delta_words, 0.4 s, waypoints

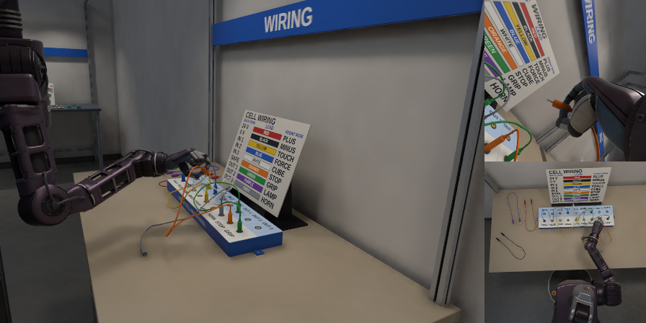R -92 280 970, 84 50 -18, 54 -78 32, 2, tips 14 28 90, 15 47 92, 6 38 52, -8 36 47, -18 35 42. Base. Camera 481, 1 25 97, 100 -3 0

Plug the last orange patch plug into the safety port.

R right 24 up 7 away 70 tipnear 21 ccw 19 close 2t503518490i504483488m500500500r500500499l500500500 B500500500
